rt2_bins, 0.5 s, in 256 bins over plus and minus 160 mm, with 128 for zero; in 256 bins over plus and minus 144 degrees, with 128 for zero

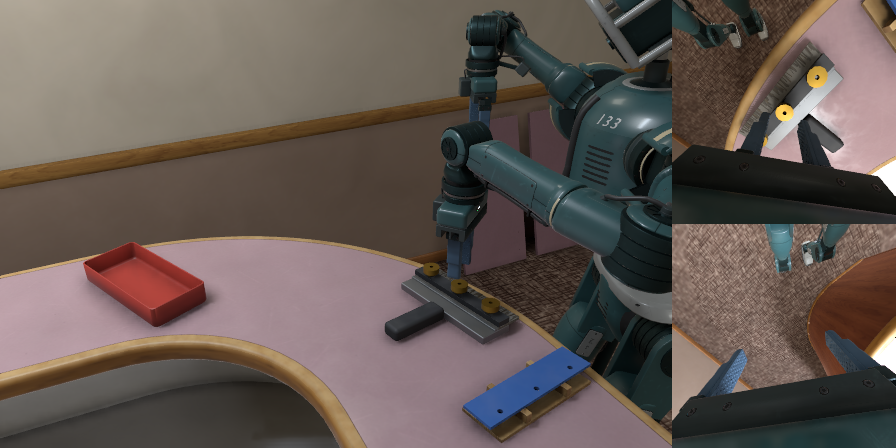R 304 -178 177, 0 0 -100, 0 100 0, 110. L 399 241 83, 0 0 -100, 46 89 0, 40. Base. Camera 541 1084 590, 6 -89 -45, -100 -5 -5

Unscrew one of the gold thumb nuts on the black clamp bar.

0 128 128 128 128 128 128 0 129 129 125 128 128 127 162 128 128 128
